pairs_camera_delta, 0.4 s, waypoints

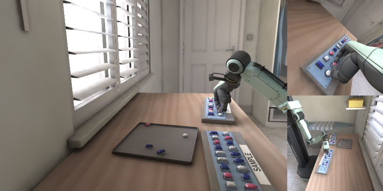R 352 71 971, 3 98 22, 5 -22 97, 3, tips 22 38 129, 25 68 131, 8 52 81, -14 50 72. Base. Camera 333, -3 -97 -22

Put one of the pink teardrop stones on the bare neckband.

position x=-1 y=+8 z=+1 rotation rx=+0.2 ry=+3.9 rz=+0.8 grip=-3 thumb thumb_x=+0 thumb_y=+1 thumb_z=+0 index index_x=+0 index_y=-1 index_z=+0 middle middle_x=+0 middle_y=+0 middle_z=+1 ring ring_x=+0 ring_y=-1 ring_z=+0 | base forward=+0 left=+0 turn_left=+0.0
